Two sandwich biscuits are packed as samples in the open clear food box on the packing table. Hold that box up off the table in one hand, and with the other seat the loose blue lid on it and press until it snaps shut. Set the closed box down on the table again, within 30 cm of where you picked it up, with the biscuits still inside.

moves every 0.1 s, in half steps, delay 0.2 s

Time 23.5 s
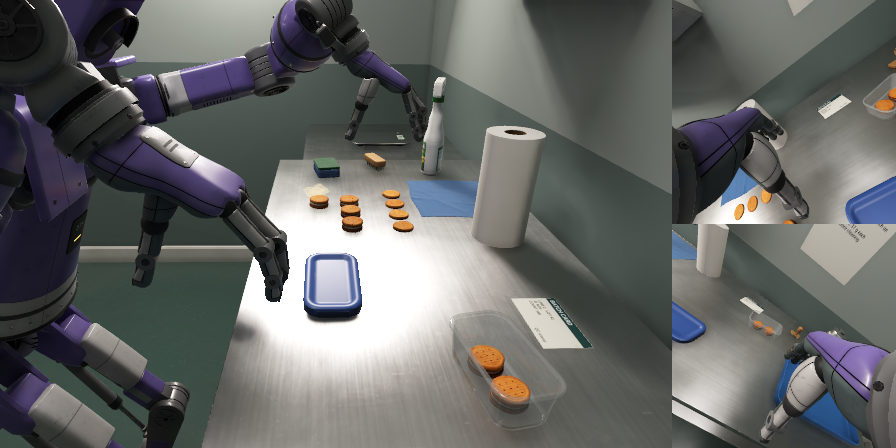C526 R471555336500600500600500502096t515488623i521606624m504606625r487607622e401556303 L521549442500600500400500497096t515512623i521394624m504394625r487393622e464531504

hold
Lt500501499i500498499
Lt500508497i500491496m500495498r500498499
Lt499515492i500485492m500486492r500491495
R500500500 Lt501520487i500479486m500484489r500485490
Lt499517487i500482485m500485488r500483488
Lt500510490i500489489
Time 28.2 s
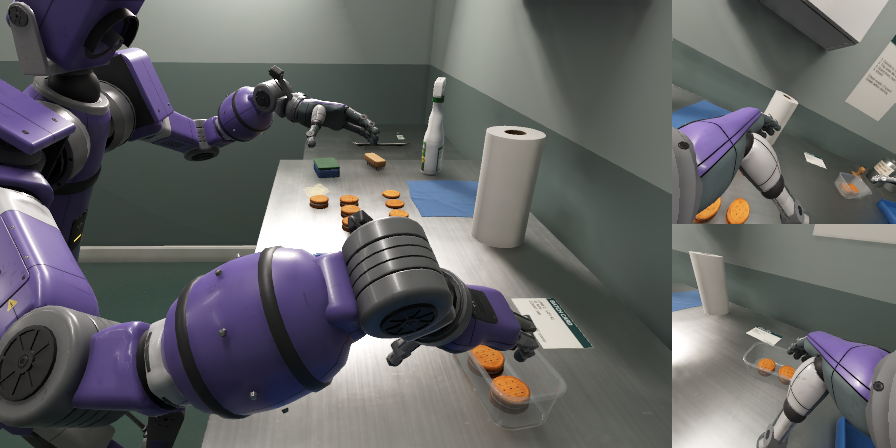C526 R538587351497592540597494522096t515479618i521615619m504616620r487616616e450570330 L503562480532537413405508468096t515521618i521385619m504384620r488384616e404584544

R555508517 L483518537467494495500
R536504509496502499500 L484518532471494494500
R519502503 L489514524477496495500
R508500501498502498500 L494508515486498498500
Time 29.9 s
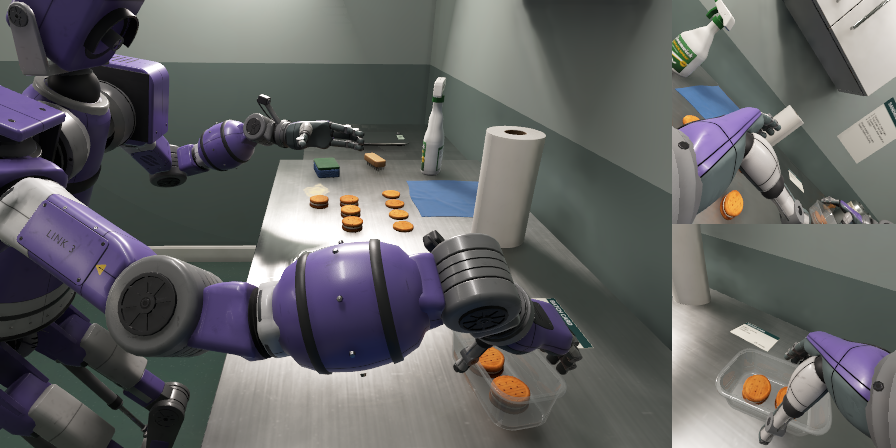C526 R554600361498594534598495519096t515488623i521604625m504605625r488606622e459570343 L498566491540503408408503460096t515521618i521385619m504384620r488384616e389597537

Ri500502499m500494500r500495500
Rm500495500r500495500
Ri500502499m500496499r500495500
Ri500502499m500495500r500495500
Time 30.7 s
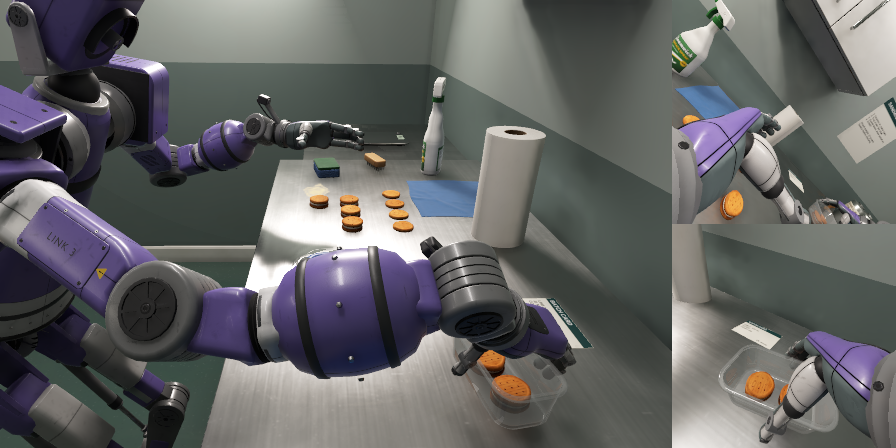C526 R554601361498594534598495519096t515488623i521607623m504593625r488593621e459570343 L498566491540503408408503460096t515521618i521385619m504384620r488384616e389597537

Rt500530504i499485503m500493499
Rt500528504i499486503m500490500r500498500
Rt500528502i499483504m500483498r500492501
Rr500491501
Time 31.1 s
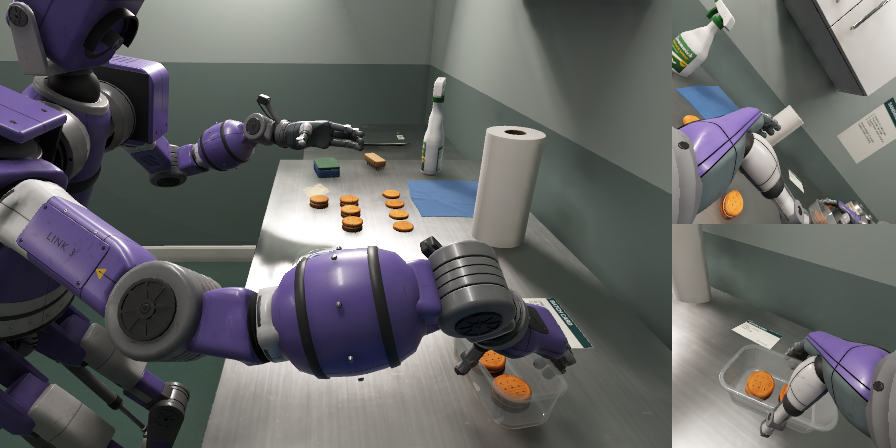C526 R554601361498594534598495519087t516496625i521603625m504594625r488596621e459570343 L498566491540503408408503460096t515521618i521385619m504384620r488384616e389597537

R500496500t499525502i500482504
R500484500
R500462500
R500430500t498527502i500484503
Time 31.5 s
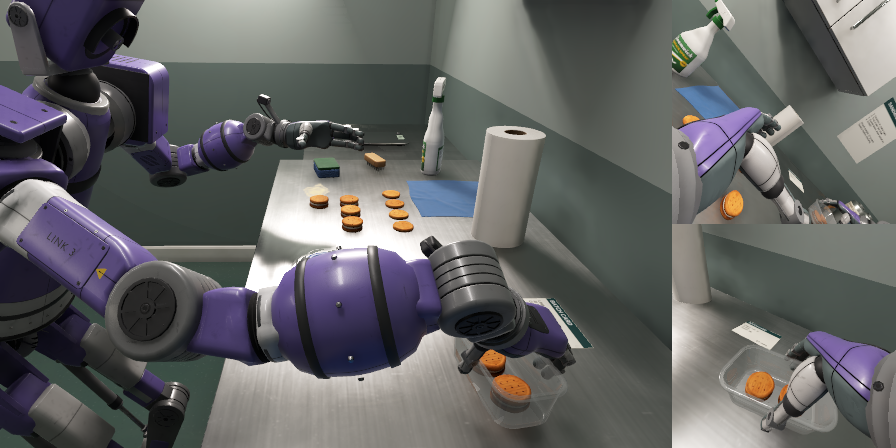C526 R554601361498594534598495519086t516496625i521602625m503591626r487592622e459570343 L498566491540503408408503460096t515521618i521385619m504384620r488384616e389597537

R497412506
R488410528500498500500
R479422553500496500500e501482494
R469446579500494500500t497527502i499488502m502485498r501494500e497500494
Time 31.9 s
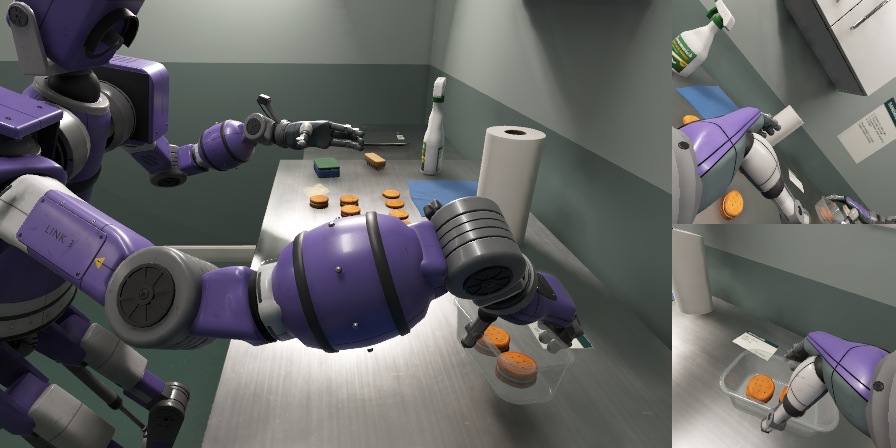C526 R553586362498594534598495519084t516496625i521599626m503591626r487592622e460564342 L498566491540503408408503460096t515521618i521385619m504384620r488384616e389597537

R463472594500492500500e496516501
R459484601500492500500e499520508 L500502500498500500500
R461484600500492502500e502516514 L500502500496500499500
R460484603502492502500 L500504500494500499500
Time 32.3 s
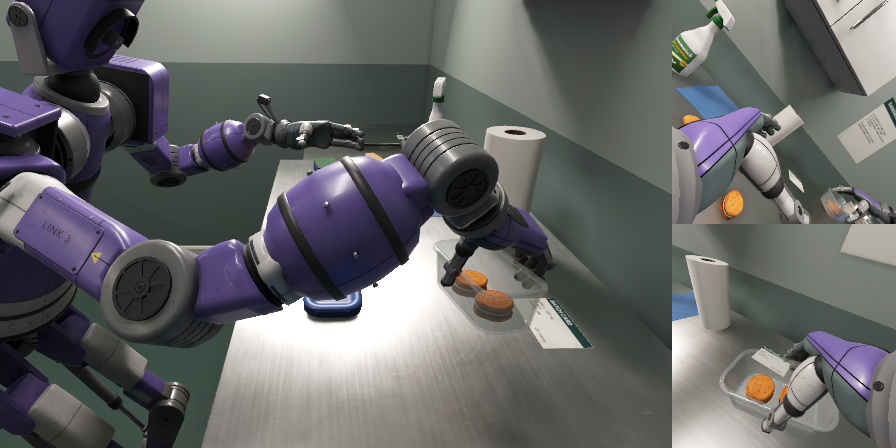C526 R546576380497594534597494524084t515496625i521599626m504591626r488592622e460566342 L498566491540503408408503460096t515521618i521385619m504384620r488384616e389597537

R461484598502492500500 L498504502492498499500
R459482599500492500500 L498504502490498497500
R459482601500492500500 L500506500490498497500
R461482598500492500500 L502506498488498498500
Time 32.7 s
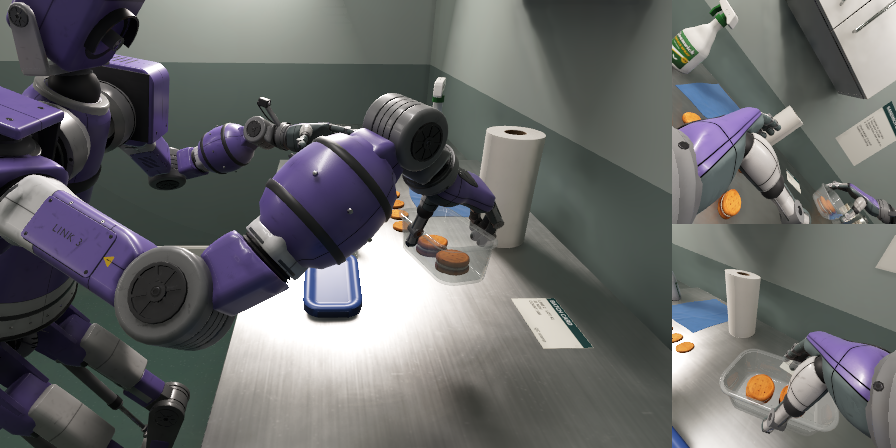C526 R537572401495594534595495529084t515496625i521599626m504591626r488592622e462568347 L498566491541498409409502459096t515521618i521385619m504384620r488384616e388600534

R461484600500490500500 L505506489487498496500
R461484598502492502500 L509506477490498497500
R461484598502492502500 L514504468492498499500
R459482601500492500500 L515502466
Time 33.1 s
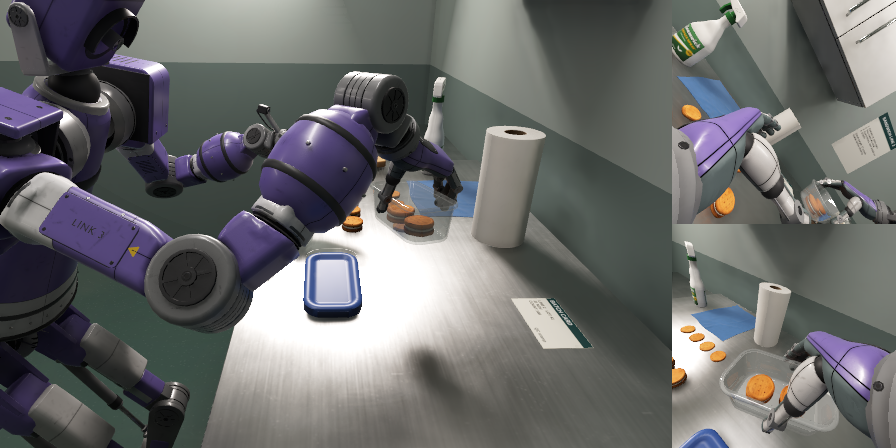C526 R528569423493594533593495535084t515496625i521599626m504591626r488592622e466568356 L499567490542489410409501458096t515521618i521385619m504384620r488384616e388603530

R461484596500492500500e517484552 L514500472
R464484592500492500500 L511500476
R467484583500494500500 L507500481
R476490560502496500500 L506500487
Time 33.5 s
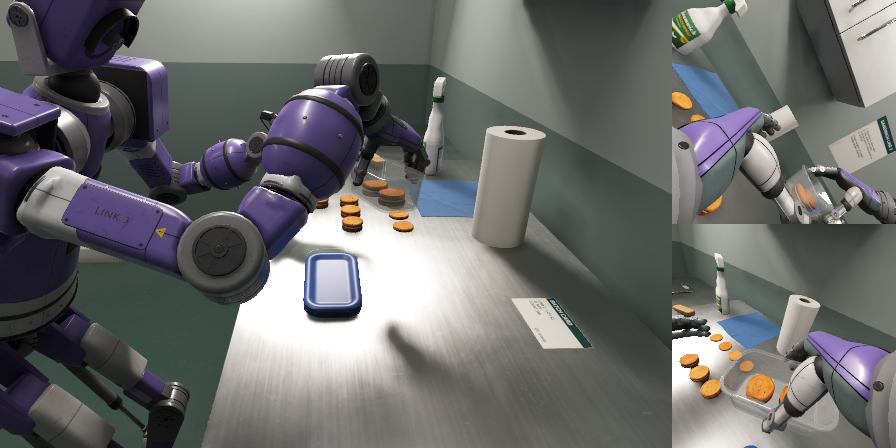C526 R519565444491594533591495540084t515496625i521599626m504591626r488592622e469565368 L502568483542486410410500457096t515521618i521385619m504384620r488384616e393606527

R485492536 L503500494
R492496517500498500500 L501500496
Rt498526502i498489502
R500500500
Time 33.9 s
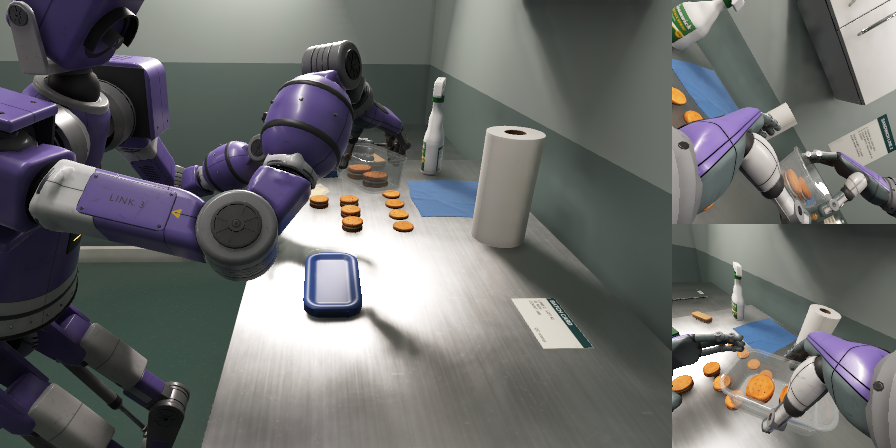C526 R515563455490594533590495543084t515496625i521599626m504591626r488592622e471564374 L503568480542486411410500457096t515521618i521385619m504384620r488384616e394607525

hold
hold
L503504494498500498500i500502501m500502501r500502501
L506510485494498499500t500496502i500506503m500506503r500506503
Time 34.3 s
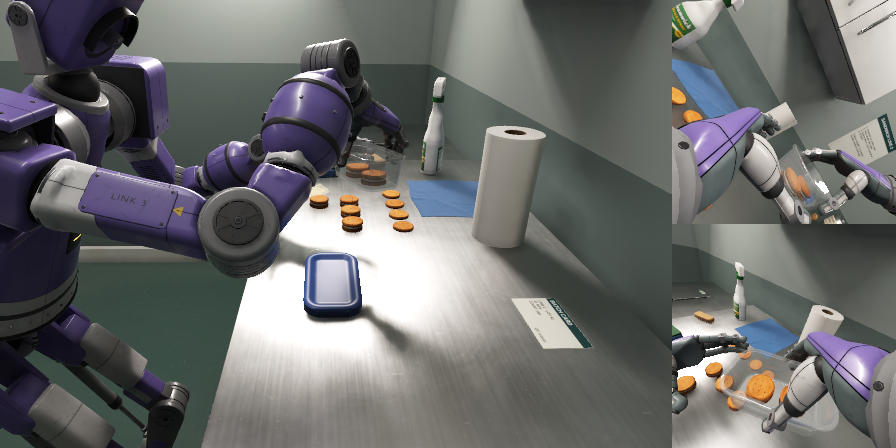C526 R515563455490594533590495543084t515496625i521599626m504591626r488592622e471564374 L503568480542486410410500457096t515521618i521385619m504384620r488384616e394607525

L510514472492498499500r500506503
L515512464490498499500i500505503m500505503r500505503
L522506455i500503502m500505502r500504503
L525500448498500500500t500497502i500504502m500505502r500504502
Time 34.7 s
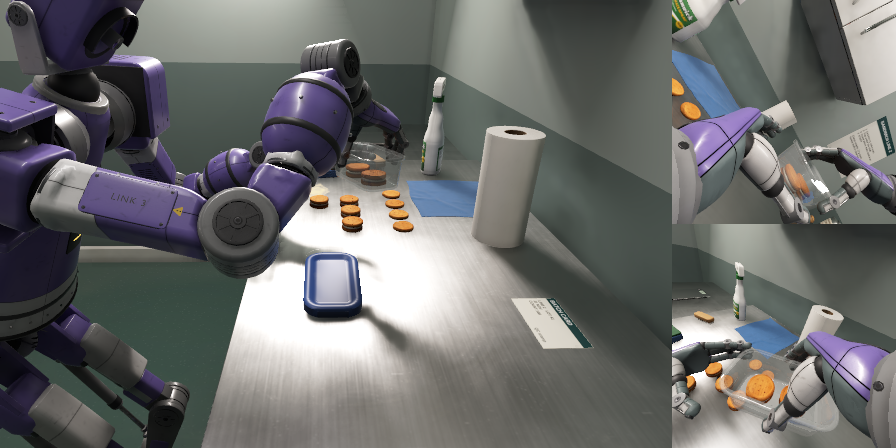C526 R515563455490594533590495543084t515496625i521599626m504591626r488592622e471564374 L505570475543481412410498456096t515517620i521391622m504390623r488390620e396612518

L523498448i500505502m500505501r500506501
L520498457t500497503m500504501r500506500
L514498470t500496502m500506500r500505500
L509498481t500495502i500503501m500505500r500505500
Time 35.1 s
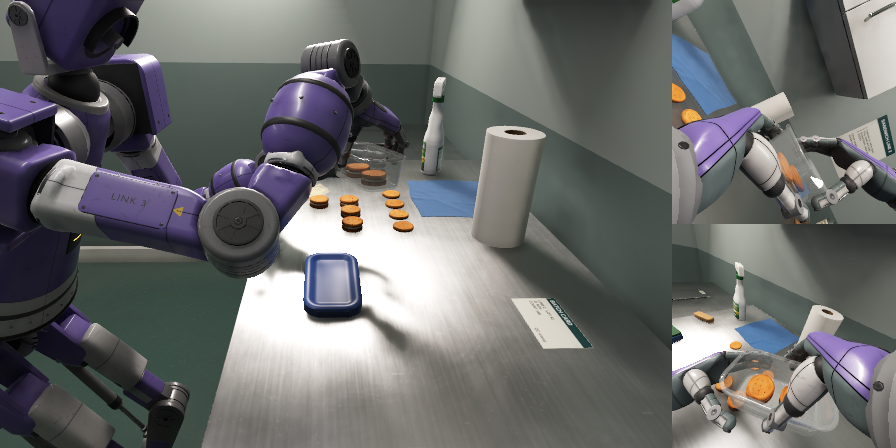C526 R515563455490594533590495543084t515496625i521599626m504591626r488592622e471564374 L511569465543480412410498456096t515515622i521396625m504396625r488396622e404617507

L505500489t500495502i500507501m500505500r500505500
Lm500505500r500505500
L500500500t500501500i500505500m500505500r500505500
Li500503499m500505500r500505500
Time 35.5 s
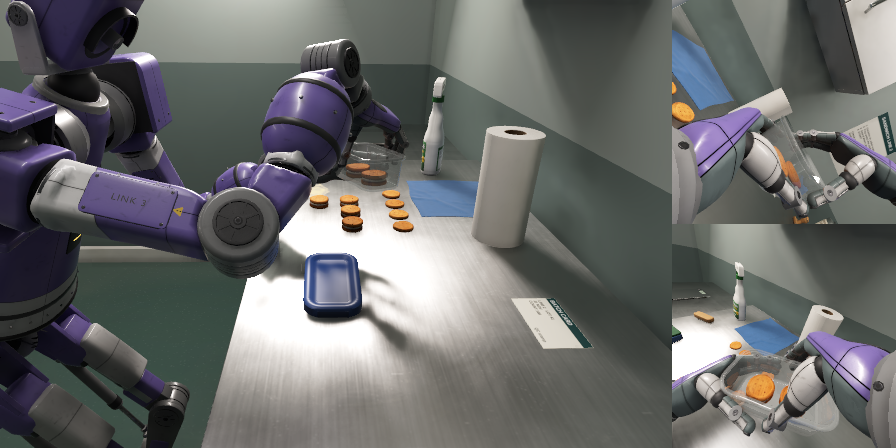C526 R515563455490594533590495543084t515496625i521599626m504591626r488592622e471564374 L512569462543480412410498456093t515511623i521403626m504403625r488403621e406618504

Lt500502499i500503499m500505500r500505500
Li500504500m500505500r500505500
Li500506500m500505500r500505500
Rt498525502i499490502m502485499r500493501 Lt500501500i500507500m500505500r500505500
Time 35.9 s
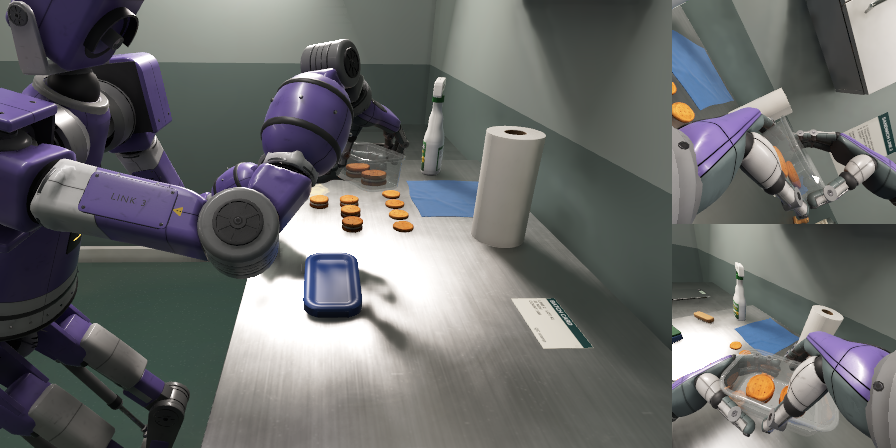C526 R515563455490594533590495543084t515496625i521599626m504591626r488592622e471564374 L512569462543480412410498456089t515512623i521407625m504409625r488409621e406618504

Lm500505500r500505500
Lt500493502i500501500m499500500r500505500
Lt500479504i500508501m500503500
Rr500495500 Lt501460503i500519499m500508499r500504500
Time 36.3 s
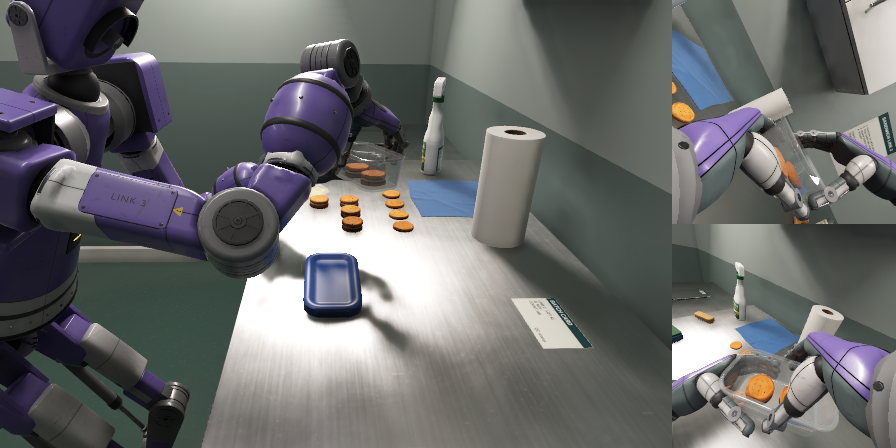C526 R514563455490594533590495543084t515496625i521599626m504591626r487591622e471564374 L512569462543480412410498456086t515513623i521411625m504413625r488414621e406618504

Lt502447497i500530496m501516497r500508500
Lt502452496i500532496m500517497r500509499
hold
Lt501456495
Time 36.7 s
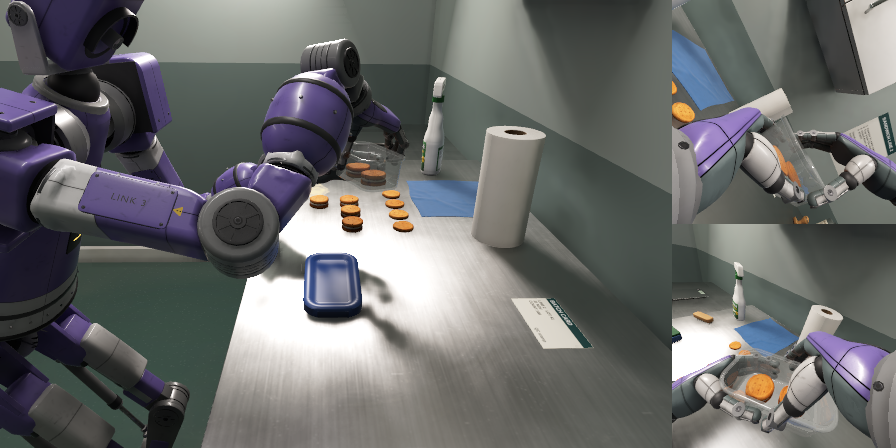C526 R515563455490594533590495542084t516496625i521600626m504591626r487591622e471564374 L512569462544480412410498456071t516498626i521411625m504412625r487414622e406618503

hold
Rt496524502r501494500
hold
Rt496518502i500493502m501489499r500495500
Rt499506501i500498501m500496500r500499500
R500500500t500499500i500499500m500501500r500501500 Lt500456495i499532495
Ri500499500r500501500
Rt499500500i499500500m501502500r500502500
Rt499500500i500501500m501502500r500503500
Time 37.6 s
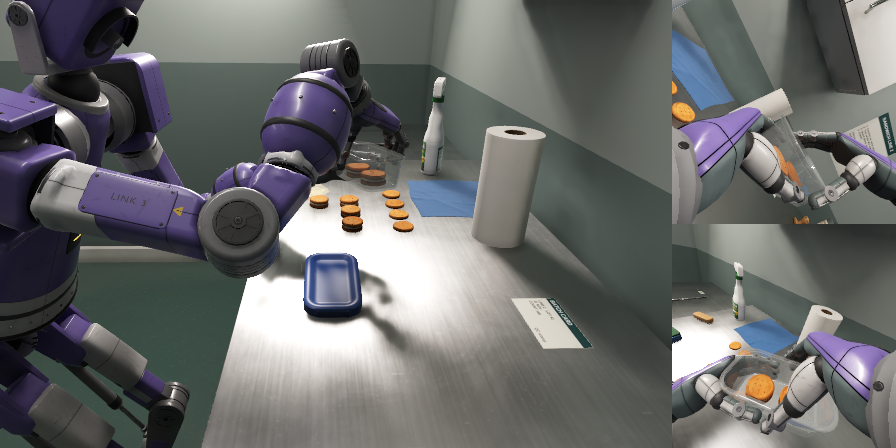C526 R515563455490594533590495543090t516492624i521602625m503592626r487592622e471564374 L512569462544480412410497456071t516498625i520411625m503413625r487414621e406618503

Rt499497499i500505498m500508500r500508500 Lt499457495m501516497r501510500
Rt499490495i501513493m500518497r500515498
Rt499485492i501517489m500519495r501518495
Rt500490495i501513492
Rt500497498i500503497m500505497
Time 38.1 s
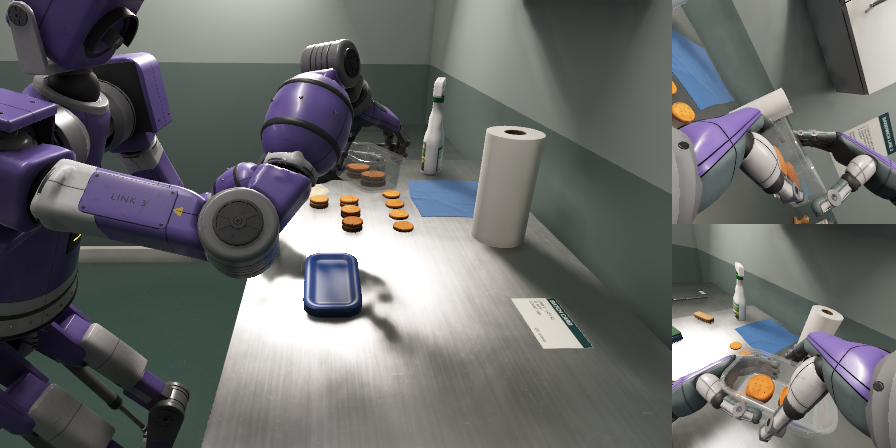C526 R515563455490594533590495543096t515483620i521613621m504609624r487607620e471564374 L512569462543480412410498456071t514498625i520411625m503412625r487414622e406618504

Rt502501501i500497502
Ri500496503r500501500
hold
Rt498500500
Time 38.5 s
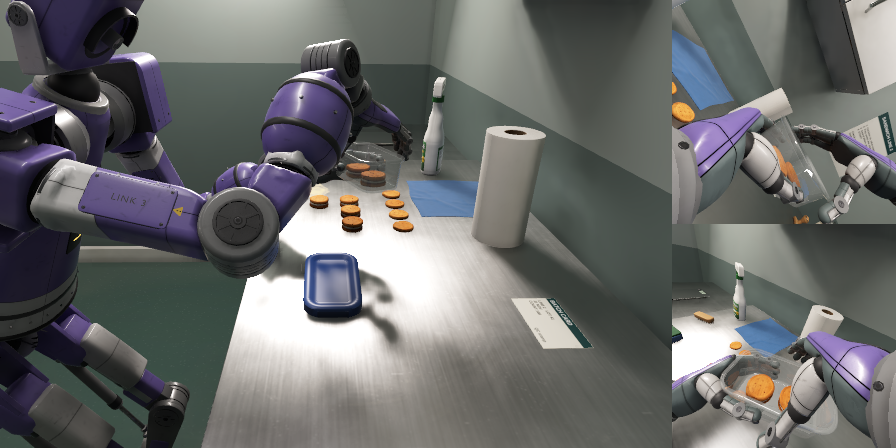C526 R515563455490594533590495543096t517480619i521615619m504614621r488614617e471564374 L512569462543480412410498456071t514498625i520411625m503412625r487414622e406618504

hold
R502498498
R504490487498504498500
R509484475496508499500
R502488453490514499500 L495498509
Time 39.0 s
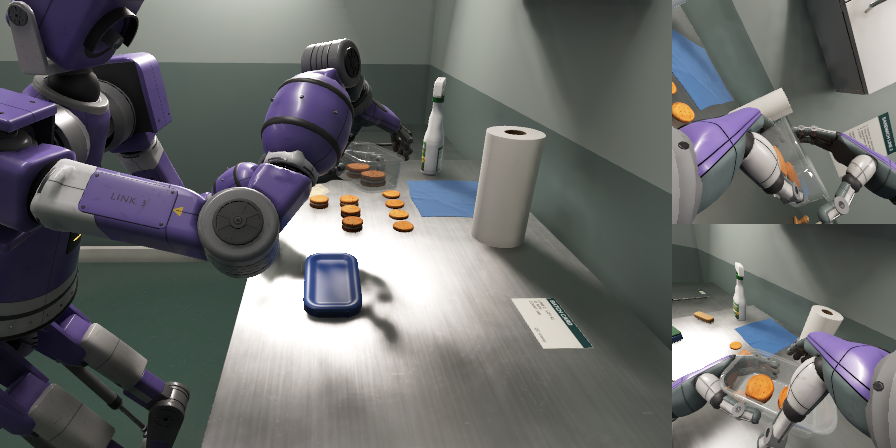C526 R515563454490594532591495542096t515480619i521614620m504614621r488615617e471563374 L512569462543480412410498456071t514498625i520411625m503412625r487414622e406618504

R491502437486520498500 L490500518
R472528429481526497500 L486500530
R456554431481530497500 L483498537
R448566434481530497500 L485498534
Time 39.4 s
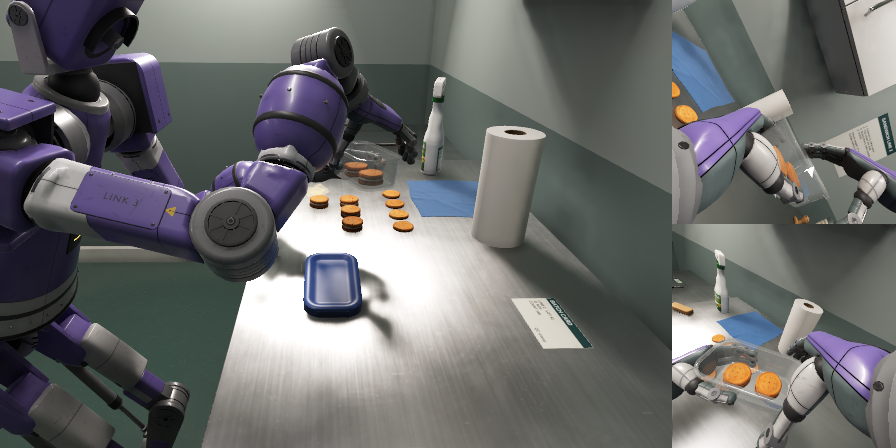C526 R513564442496597524596496529096t515480619i521614619m504614621r488615617e470563367 L510569466543480412410498456071t514498625i520412625m503412625r487414622e403617508

R447572437480528499500e480518444 L489500524
R452580442482526499500e480506442 L494500513
R461586453484522498500e478502446
R476594469490514501500e476516461
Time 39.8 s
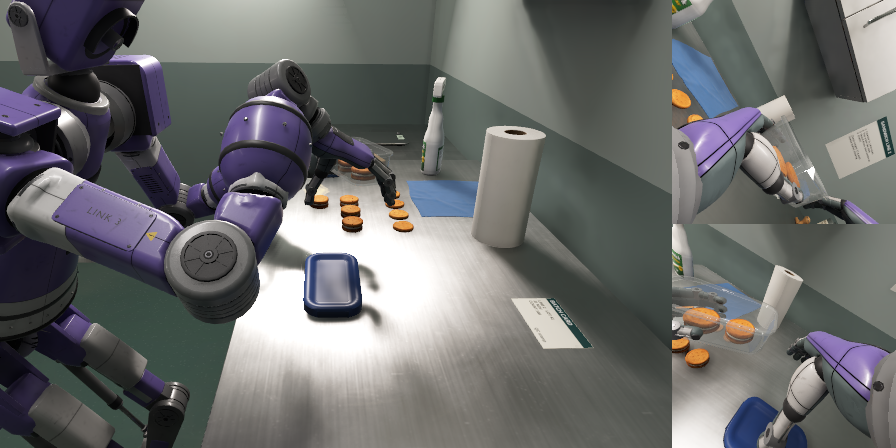C526 R503579428503599511600496509096t515480619i521614620m504614621r488615617e465568355 L508569471543480412410498456071t514498625i520412625m503412625r487414622e400615513

R488592486e476532475 Lt500458496m501516498r501509499
R495574497498502500500
R500544500
R500522502
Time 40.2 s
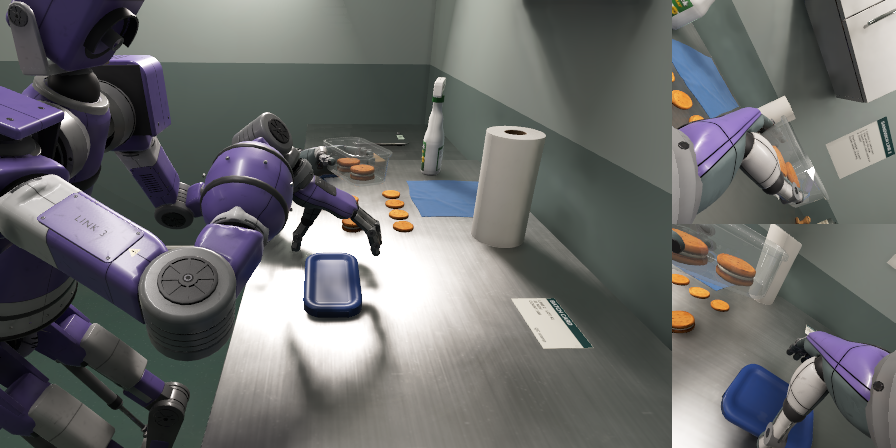C526 R500597423504600506600496502096t515480619i521614620m504614621r488614617e461573349 L508569471543480412410498456071t514498625i520412625m504412626r488414622e400615514

R500510500
hold
hold
hold
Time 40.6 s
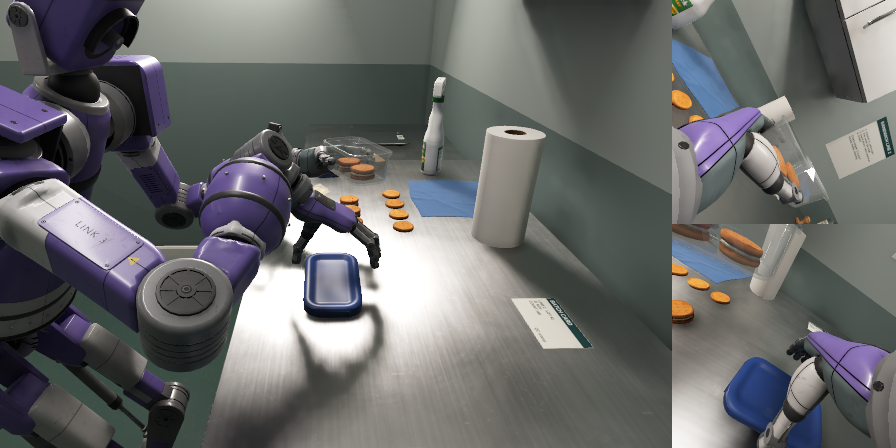C526 R500600423504600506600496502096t515480619i521614620m504614621r488614617e460575348 L508569471543480412410498456071t513498625i520412625m504412626r488414622e400615514

R500510500t500506503i500494503m500495503r500495503
R502522500
R502532500t500506503i500494503m500495503r500495503 Lt502458496
R502536502t500504502i500496502m500495502r500495502
R502530502t500503502i500496502m500495502r500495501
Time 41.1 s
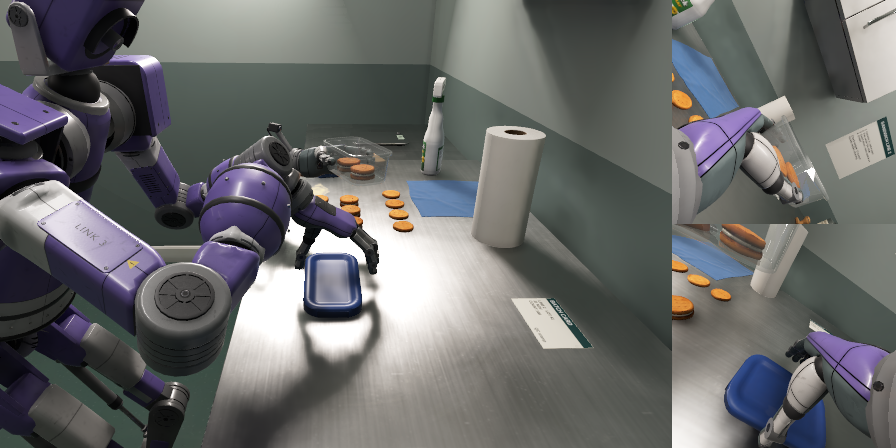C526 R500604423504600506600496502096t515485622i521608623m504609624r488610620e459577348 L508569471543480412410498456071t514498625i520412625m504412626r488414622e400615514

R502520500t500504502m500495501r500495501
R500512500t500505501i500497501m500495500r500494500
Rt500501500i500502499m500496500r500494500
Rt500499500m500495500r500495500
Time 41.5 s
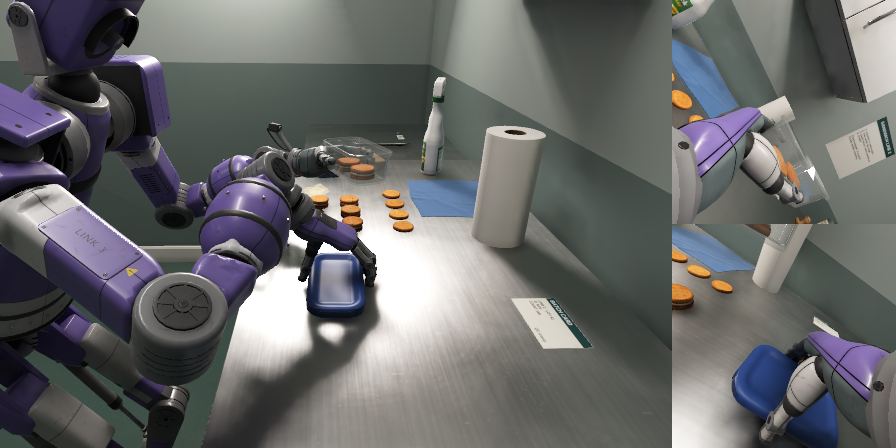C526 R500609424504600506600496502096t515488623i521605624m504603625r488603622e457579348 L507569471543480412410498456071t514498625i520412625m504412626r488414622e400615514

Rm500495500r500499500
Rt500507502m500501500
Rt501516504i500497501m500500501r500499500
Rt501522504i500493502m500497500r500498501
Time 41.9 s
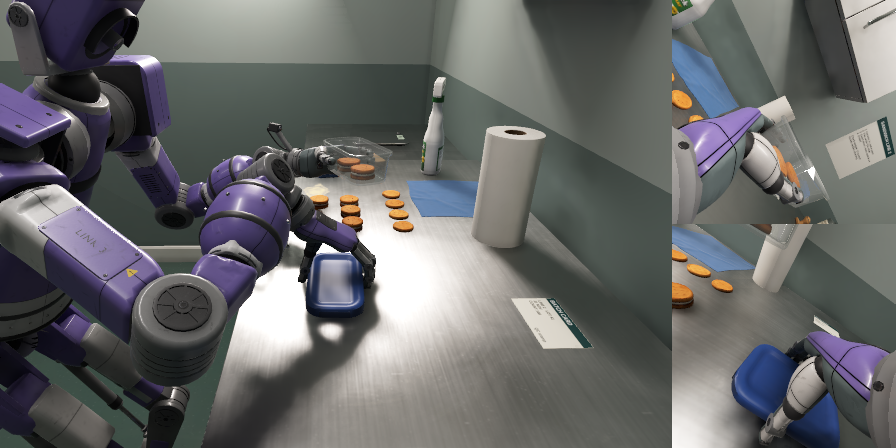C526 R500609424504600506600496502096t515487623i521607623m504600625r488600621e457579348 L508569471543480412410498456071t514498625i520412625m504412626r488414622e400615513

Rt500522503i500491502m500493500r500495501
Rt499519502m500491500r500494501
Ri500492502
R500498500500498500500r500494501
R500484500
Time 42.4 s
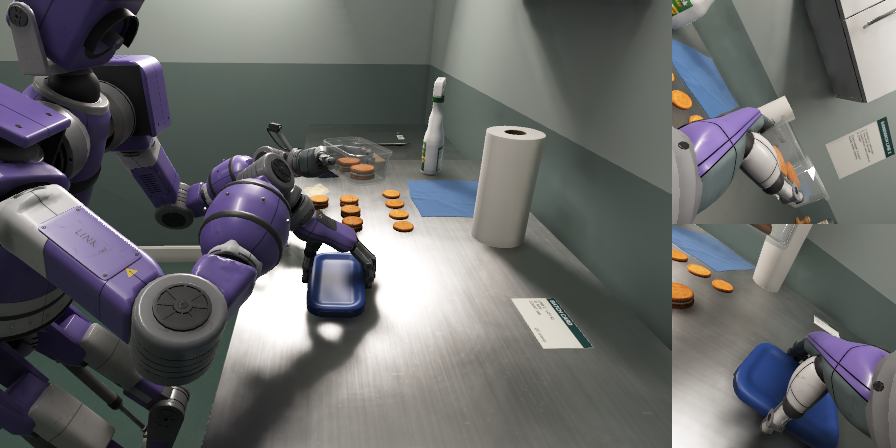C526 R500609424504600506600496502094t516494624i521604624m504602625r487601621e457579348 L508569471543480412410498456071t514498625i520412625m504412626r488414622e400615514

R500464500500496500500t498517502r501494501e510478499
R500436502500492498500e516464500
R500412502500490498500e520454501
R500398502500488498500e523446505
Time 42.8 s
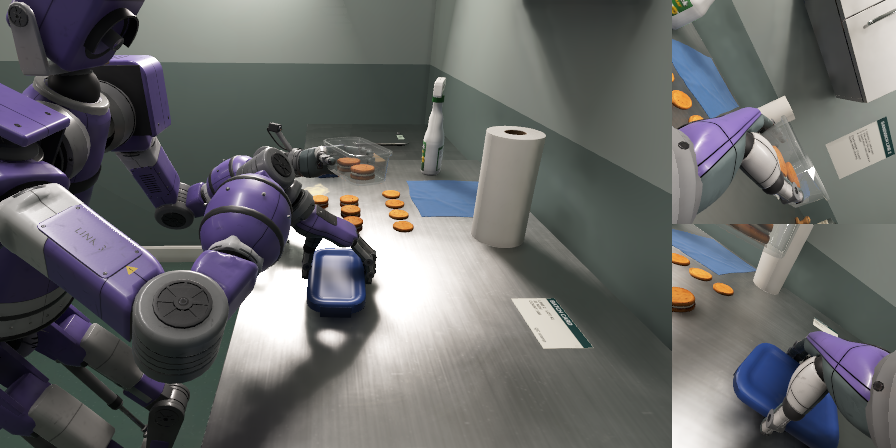C526 R500604424504600506600496505094t516494624i521604624m504602625r488601621e459575348 L508569471543480412410498456071t514498625i520412625m504412626r488414622e400615514

R501390504498486498500 Lt503458496r500509500
R501388504498486498500
R501386504500488498500e522434511
R500390502500488498500t497517502m501491501e517416504
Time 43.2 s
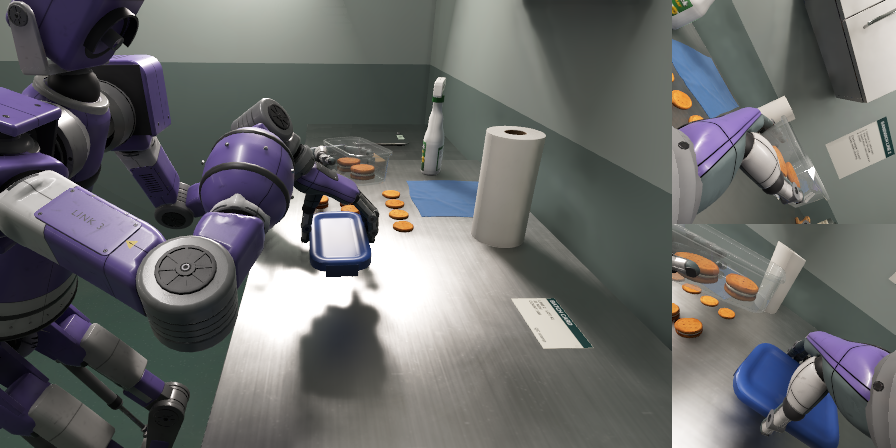C526 R500582424505600505599494514094t515494624i521604624m504602625r488601621e464563349 L508569471543480412410498456071t515498625i520412625m504413626r487414622e400615514

R499392504500486498500e507404495
R502394518499484496500e508406511
R505408538497484496500e513428533 L500500498
R510446569497482496500e520458558 L497500494500496500500
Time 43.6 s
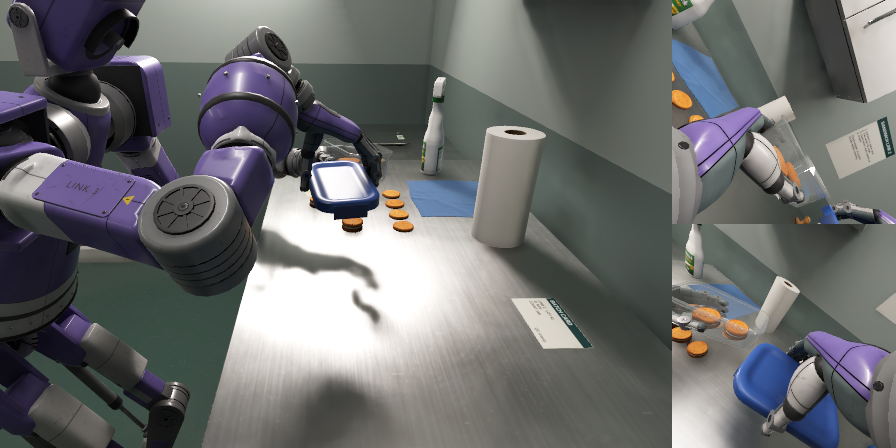C526 R500558425506600506597493524094t514493624i521604624m504602625r488601621e467544350 L508569471543480412410498456071t515498625i520412625m504413626r487414622e400615514

R515482595499480496500e522482572 L493494493502490498500
R517506607499480496500e521496580 L488494489504486497500
R517514607499480496500e515496581 L491492491502486500500e493520448
R517516605499482496500 L493494495
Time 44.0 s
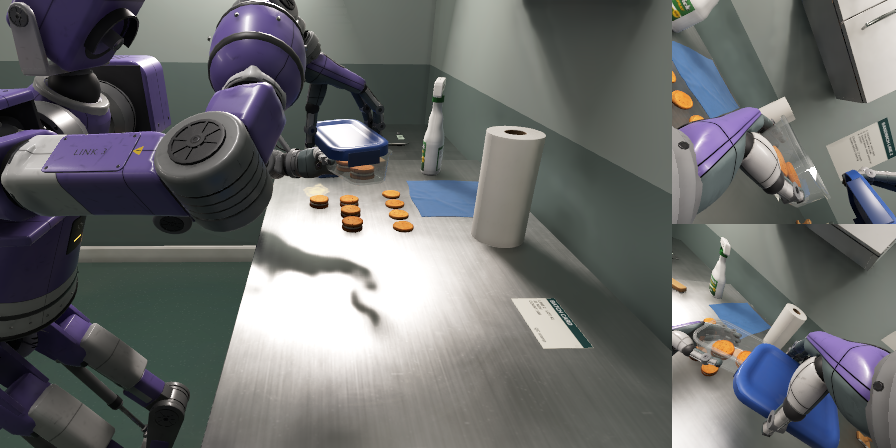C526 R503548441508600505592491537094t514493624i521604624m504602625r488601621e471538365 L507569470547480414412499452071t515498625i520412625m504413626r487414622e399619506

R515514595499484494500 L498498498500498500500
R510512573499488496500
R507508548502492498500 Lt500458496
R505504523502496498500
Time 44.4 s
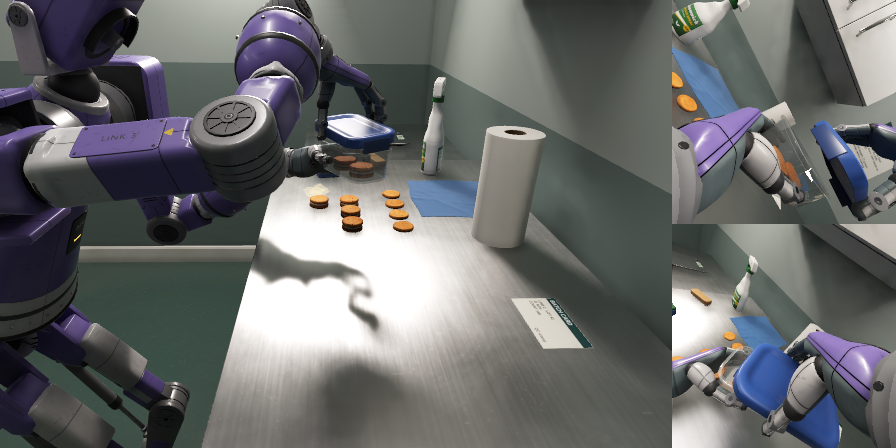C526 R506551463509599505586490549094t514493624i521604624m504602625r488601621e473537381 L506568469552481417415499448071t515498625i520412625m504413626r487414622e398620502

hold
R500500502
Rt499517503i500494502r500493501
L500498500
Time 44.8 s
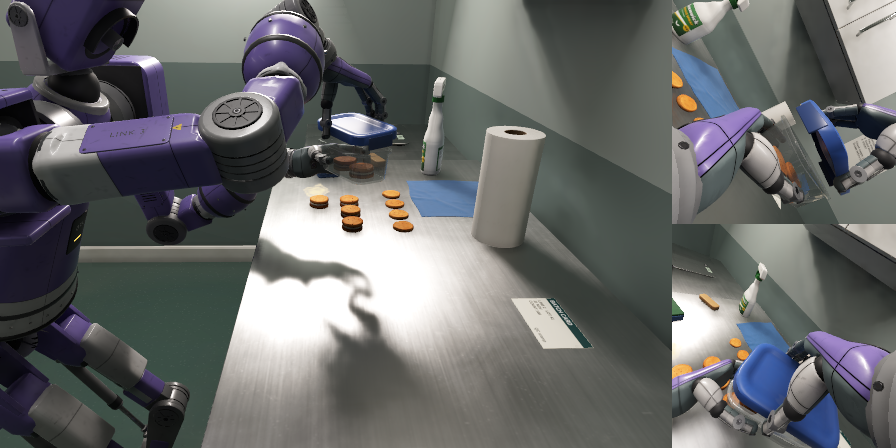C526 R507552467510599505585489551094t514493624i521604624m504602625r488601621e473538383 L506568469552481416415499448071t515498625i520412625m504413626r487414622e398620502

hold
R500502498
R494508501496498499500
R488516504492498497500
